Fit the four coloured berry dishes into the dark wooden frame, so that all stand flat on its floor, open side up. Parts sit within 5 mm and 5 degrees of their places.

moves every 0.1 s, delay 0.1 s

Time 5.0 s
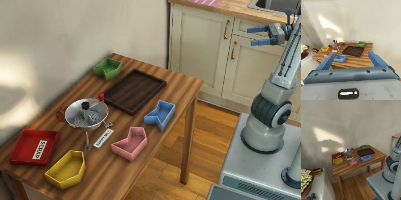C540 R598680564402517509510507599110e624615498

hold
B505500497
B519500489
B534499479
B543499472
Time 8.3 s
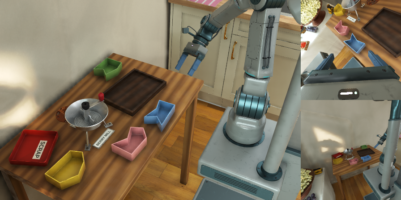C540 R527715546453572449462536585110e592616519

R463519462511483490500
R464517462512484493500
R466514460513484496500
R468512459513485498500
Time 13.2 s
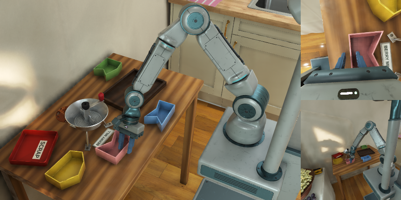C540 R469756473482594471415500553032e532634514

hold
hold
hold
hold
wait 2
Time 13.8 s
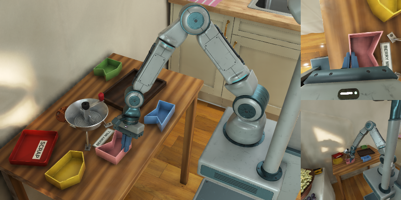C540 R469756474482594471415500553003e532634514

hold
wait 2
R500487500e508494502
R501473502501498500500e518487501
R505461508503493502500e528481500
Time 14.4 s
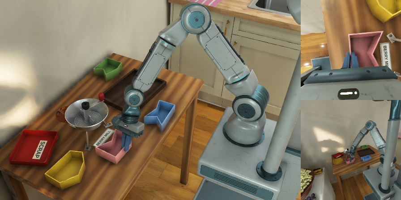C540 R469753473482594471415501553003e533634515

R510458514505487503500e533479500
R514464519506484503500e531482502
R515475521507482502500e526487503
R516484523507482502500
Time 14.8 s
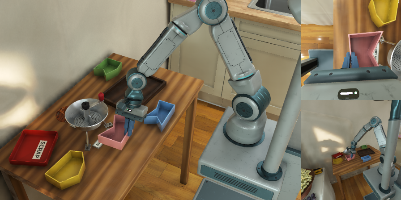C540 R474738480484595474407495536003e546626515

R517488524506482502500
R519492525506481502500
R520495526506481502500
R519497526506481502500
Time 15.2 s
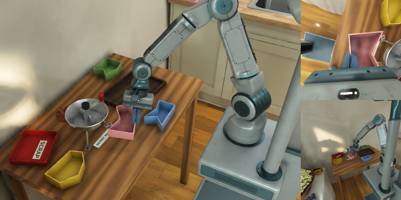C540 R481734490488597479401490508003e555622517

R519498526506482501500
R519499526506482501500
R518499526506481501500e515498506
R518500527505481500500
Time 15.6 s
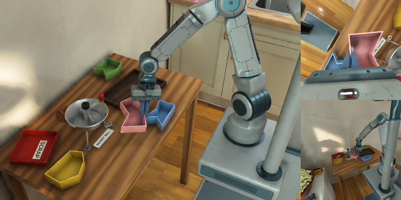C540 R489733501491598485403488481003e561620518

R518500528505481500500
R516499529505482500500
R516499528505482500500
R514499529504481500500
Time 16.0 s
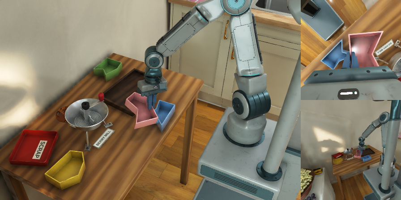C540 R496733513495599490412491454003e567620521

R513499530504481499500
R511499531504481499500
R509500531504481499500e507504514
R507499531504481498500
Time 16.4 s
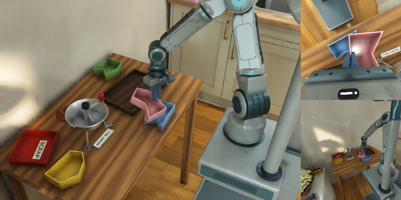C540 R501733524498600495426495433003e571620524

R506499532504481498500
R503499532503481498500
R501499532503481498500
R499499532503481498500
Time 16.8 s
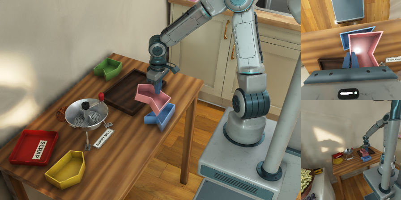C540 R503733539502600501450502413003e573622530

R497499531503481498500
R494499531503481497500e498513522
R491499531503482497500
R488500530502482497500
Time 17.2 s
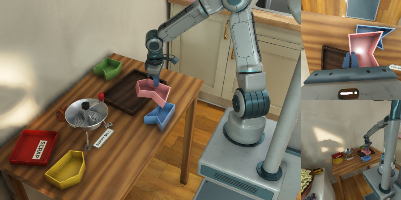C540 R501733552506600506476507403003e572626538

R487499529502481496500
R485499528502481496500
R483499526502481496500
R482499525502481495500
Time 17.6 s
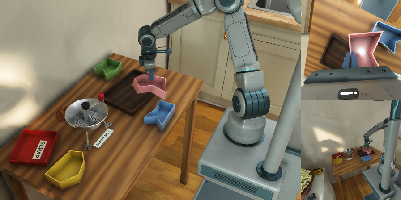C540 R496733564509599511504511401003e568633546

R480499524502481495500
R479499524501482495500e484521516
R480499524501482495500
R480499524501482495500
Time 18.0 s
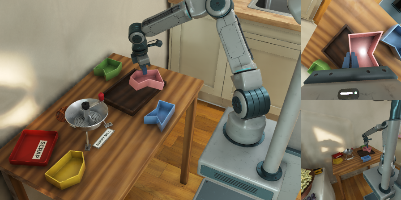C540 R487733575513598516532511406003e562641553

R480499524501482494500
R479499524501482494500
R480501524501481494500
R480502524501481493500
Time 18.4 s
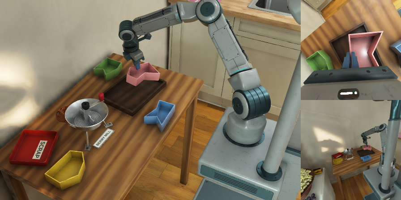C540 R479733585516596522557509418003e553649557

R480504524501482493500
R478511525500483493500e475531507
R478516526500484494500
R482521520500489495500
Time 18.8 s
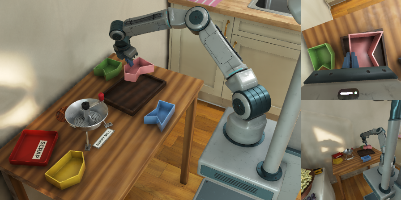C540 R470737595519595526577502436003e544660559

R489521512500494497500
R495515505
R499508502500499500500
R500503500
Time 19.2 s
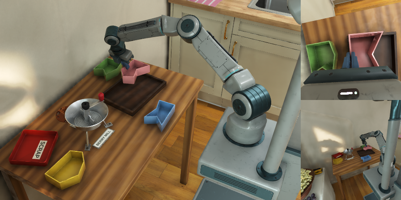C540 R465745600520594528582500442003e537669560

hold
hold
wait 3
R501499499
hold
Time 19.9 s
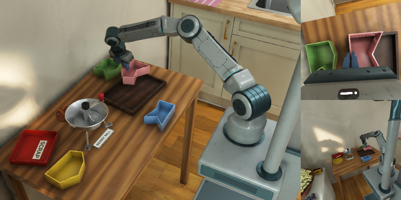C540 R465745600520594528582500443003e537670560

hold
hold
R501502498499500499500
R502506496499501499500
R502512497
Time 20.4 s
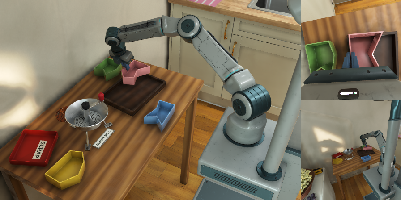C540 R466746600520594528582500443003e537670561

R501515499
R500515501
R499512502
R500507501
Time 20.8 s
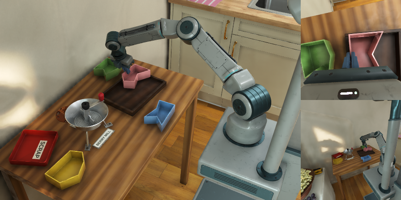C540 R466752599521594527581499442003e536672561

R500503501
R500501500
hold
hold
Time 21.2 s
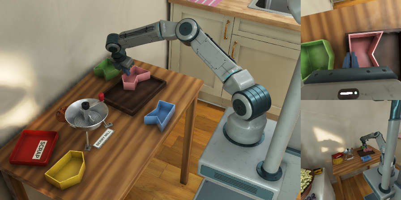C540 R466754600521594527581499442003e535674561

R501500500500500500528
hold
R500500500
hold
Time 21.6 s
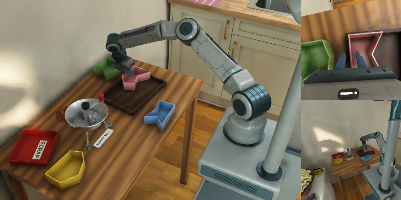C540 R466754600520594527581499442031e536673562

hold
hold
R498488496
R494477494500499500500e500492496
R489469498500494500500e497493495
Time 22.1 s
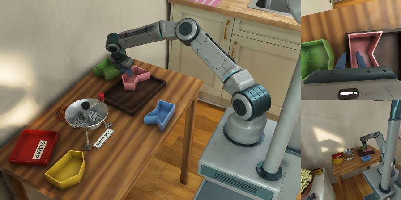C540 R466753600521594527581499442031e535673561

R484471506501489500500e495496494
R481481516502486500500
R480493522502485500500
R482503524502486499500
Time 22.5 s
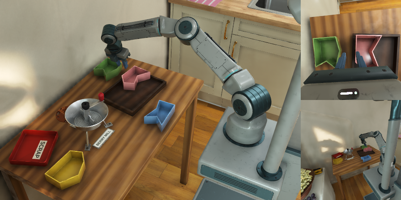C540 R459741601516594531588500453031e533671559

R485507519501489500500
R490508511501494500500
R494507506
R497504502
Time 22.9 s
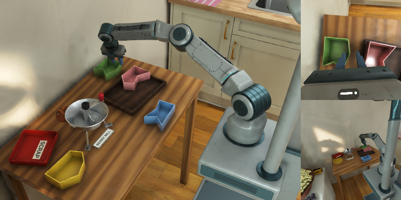C540 R453744609512593534595500468031e528678558

hold
hold
hold
R501511504
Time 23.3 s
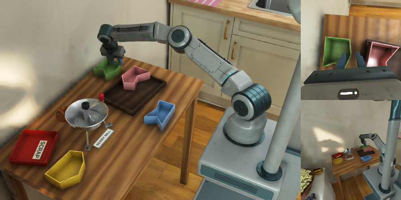C540 R453745610512593535595500468031e527680557

R503522508
R503525509
R503520508
R502514505
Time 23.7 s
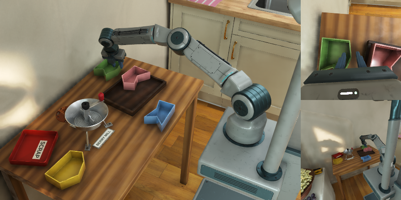C540 R453752612512593535595500468031e527683559

R502509504
R501505502
hold
hold
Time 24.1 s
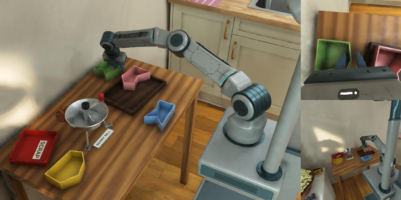C540 R454756614512593535595500468031e527686559

R500499500500500500468
hold
hold
hold
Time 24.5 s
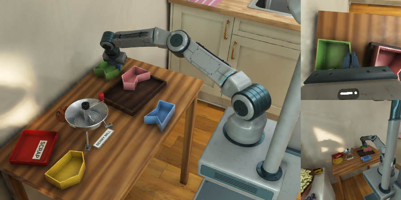C540 R454756614512593535595500468003e527686559

hold
hold
R500488499500502501500
R500477498499505503500e503491501
R500473497499510506500
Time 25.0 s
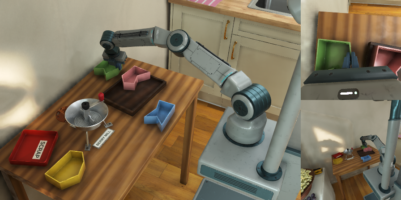C540 R454755614512593535594500467003e527685559

R500479497499515507500
R499483496498518508500
R499486494498518508500
R500487494498518508500
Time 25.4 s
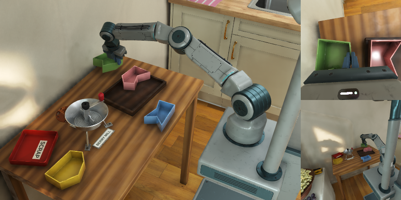C540 R454745612510595529584508446003e528682559

R501488494498519508500
R500488493497519508500
R501489492497519507500
R501489492497518506500
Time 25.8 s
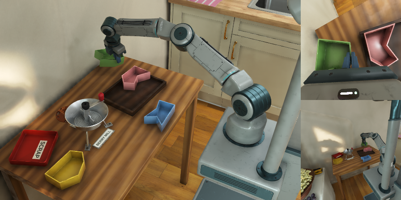C540 R454741609507597523565513425003e530678559

R500489491498518506500
R500490490497519506500e506494503
R501492489497519506500
R501493489497519506500
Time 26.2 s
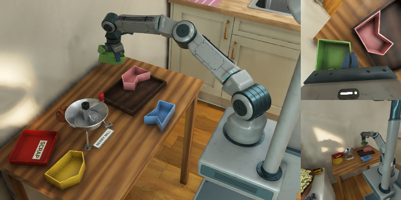C540 R454737605505598517541514410003e532675559

R501492488497519505500
R501492487497519505500
R501495487497519504500
R501495487496519504500
